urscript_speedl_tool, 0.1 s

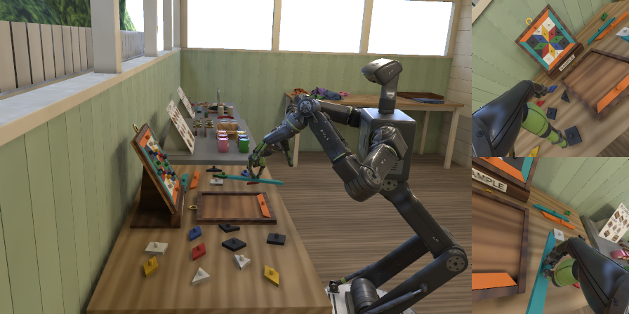R 107 580 1768, -2 100 -1, -91 -1 40, 5, tips 15 36 124, 24 56 125, 6 57 125, -10 42 57, -22 41 51. L 142 406 1386, 0 100 0, 99 0 -14, 96, tips 15 12 123, 21 -106 124, 4 -106 125, -13 -107 122, -28 -104 102. Base. Camera 666, 1 27 96, 100 -3 0

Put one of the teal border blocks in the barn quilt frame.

speedl(in_tool([-0.001, -0.009, -0.001, 0.00, 0.00, 0.00]), a=5) # right
rq_move(255) # right
set_thumb([0.000, 0.000, 0.000]) # right
set_index([0.000, 0.000, 0.000]) # right
set_middle([0.000, 0.000, 0.000]) # right
set_ring([0.000, 0.000, 0.000]) # right
set_little([0.000, 0.000, 0.000]) # right
speedl(in_tool([0.000, 0.000, 0.000, 0.00, 0.00, 0.00]), a=5) # left
rq_move(0) # left
set_thumb([0.000, 0.000, 0.000]) # left
set_index([0.000, 0.000, 0.000]) # left
set_middle([0.000, 0.000, 0.000]) # left
set_ring([0.000, 0.000, 0.000]) # left
set_little([0.000, 0.000, 0.000]) # left
set_base([0.000, 0.000, 0.00])
